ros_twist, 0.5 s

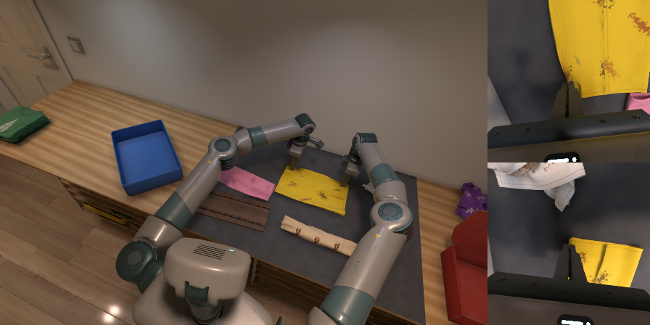R 808 -191 917, 4 0 -100, -99 -10 -4, 3. L 785 41 917, 4 1 -100, -99 -10 -4, 3. Base. Camera -41 -122 1820, 60 31 -74, 49 -87 3

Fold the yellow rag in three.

right_twist: {linear: {x: -0.063, y: -0.007, z: 0.080}, angular: {x: 0.04, y: -0.43, z: 0.00}}
right_gripper: {position: 0.005}
left_twist: {linear: {x: -0.067, y: -0.006, z: 0.079}, angular: {x: 0.05, y: -0.42, z: 0.01}}
left_gripper: {position: 0.005}
cmd_vel: {linear: {x: 0.000, y: 0.000}, angular: {z: 0.000}}
